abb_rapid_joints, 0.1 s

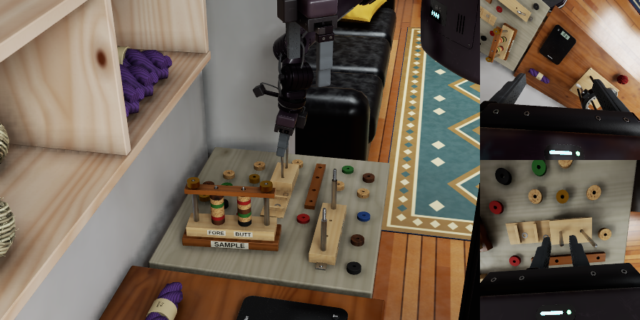R joints -12 62 -18 107 -58 -41 -52, 346 -365 119, 15 -9 -98, -53 -85 0, 30. L joints 148 22 -134 89 -78 52 142, 504 174 586, 0 0 -100, 0 100 0, 110. Torso joints 931. Base. Camera 902 1121 1014, -25 -83 -50, -95 31 -4
T_ROB_R: MoveAbsJ [-11.9,62.4,-18.1,107.5,-57.9,-41.4,-52.2], vmax, fine, tool0;
T_ROB_R: g_MoveTo 30.0;
T_ROB_L: MoveAbsJ [147.6,21.6,-133.5,89.0,-77.7,51.9,142.1], vmax, fine, tool0;
T_ROB_L: g_MoveTo 110.0;
Set_torso [931.0];
Set_base [0.0,0.0,0.0];

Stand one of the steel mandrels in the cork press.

T_ROB_R: MoveAbsJ [-11.8,62.3,-18.1,107.5,-58.2,-41.5,-51.6], vmax, fine, tool0;
T_ROB_R: g_MoveTo 0.0;
Set_base [0.1,0.0,0.0];
